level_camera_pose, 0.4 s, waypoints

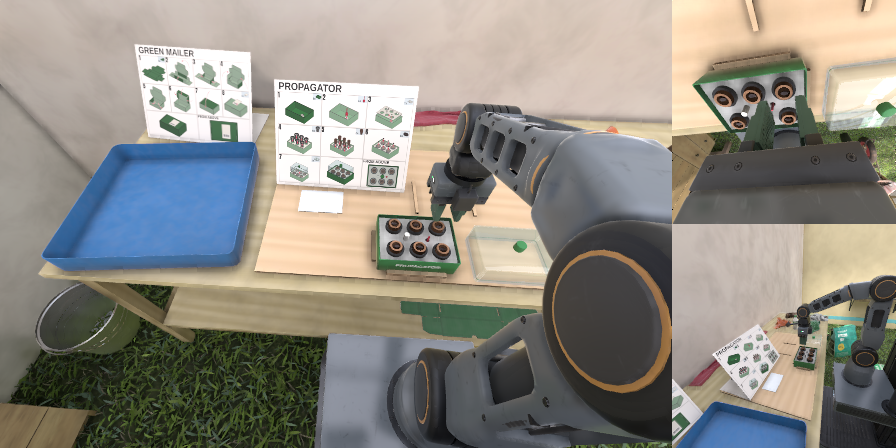R 219 443 355, 0 100 0, 100 0 -2, 29. Base. Camera 553, 0 81 59, 100 0 0
R555611339500600500600500498029 B500500500

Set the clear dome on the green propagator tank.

R592610324500600500600500492029
